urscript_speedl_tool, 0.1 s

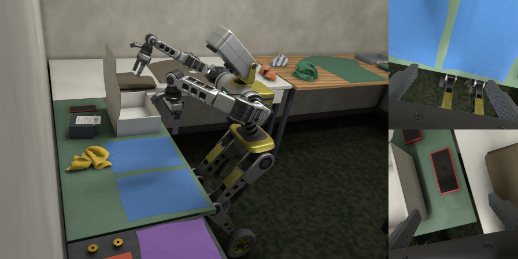R -267 721 1866, -36 91 -19, -32 7 94, 110. L -23 685 1209, 0 100 0, -38 0 93, 110. Base. Camera 895, 6 50 86, 99 -11 0

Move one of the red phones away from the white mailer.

speedl(in_tool([0.017, 0.005, 0.010, -0.05, 0.08, -0.18]), a=5) # right
rq_move(0) # right
speedl(in_tool([0.000, 0.000, 0.000, 0.00, 0.00, 0.00]), a=5) # left
rq_move(0) # left
set_base([0.000, 0.000, 0.00])
